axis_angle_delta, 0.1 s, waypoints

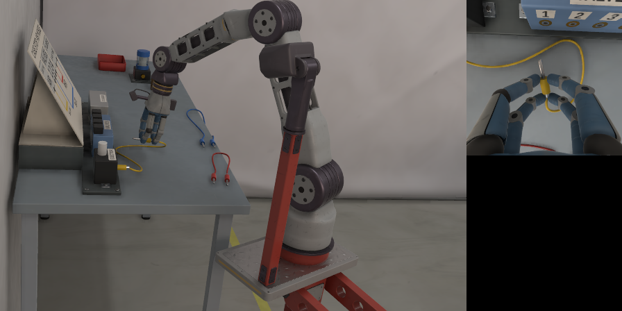R 837 169 916, 6 16 -99, 93 -38 0, 9, tips 19 -13 146, 18 12 146, -18 13 147, -18 -5 146. Base. Camera -600 1148 1596, 68 -63 -38, -63 -76 13

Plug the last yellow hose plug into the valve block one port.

position: 0.9 2.4 -1.6; rotation: 0.13 -0.08 -0.99 3.1; gripper: 0.0; thumb: 0.0 1.9 -0.9; index: 0.0 -2.6 -1.4; middle: 0.0 -2.9 -1.5; ring: 0.0 2.7 -1.7
base: 0.0 0.0 0.1
